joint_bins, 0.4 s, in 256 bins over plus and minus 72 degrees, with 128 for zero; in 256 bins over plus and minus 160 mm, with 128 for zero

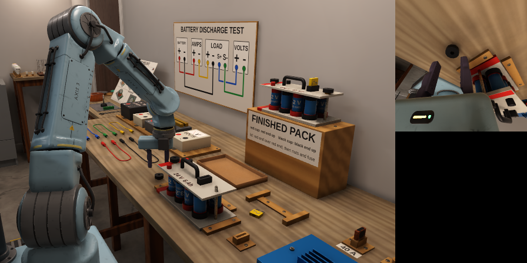R joints -65 29 -39 115 12 52 117, 423 255 54, 0 0 -100, 87 -50 0, 40. Torso joints 451. Camera -21 -648 467, 51 81 -29, 85 -53 0

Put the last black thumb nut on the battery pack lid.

129 129 129 128 129 127 127 142 128
